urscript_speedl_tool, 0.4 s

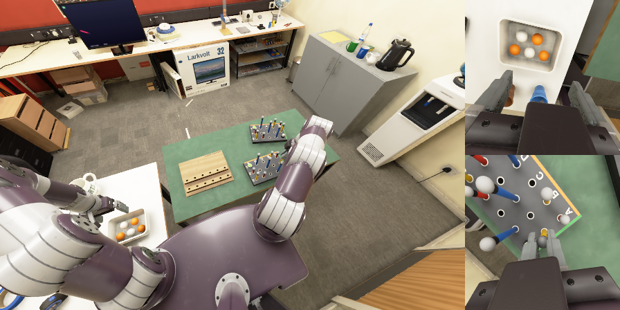R 318 831 547, -31 95 5, 16 0 99, 17. L -515 716 168, 0 100 0, 92 0 38, 94. Base. Camera 1707, 0 83 55, 100 0 0

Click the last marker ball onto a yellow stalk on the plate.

speedl(in_tool([-0.004, 0.000, 0.012, 0.00, 0.00, 0.00]), a=5) # right
rq_move(255) # right
speedl(in_tool([0.000, -0.001, 0.000, 0.00, 0.00, 0.00]), a=5) # left
rq_move(0) # left
set_base([0.000, 0.000, 0.000])
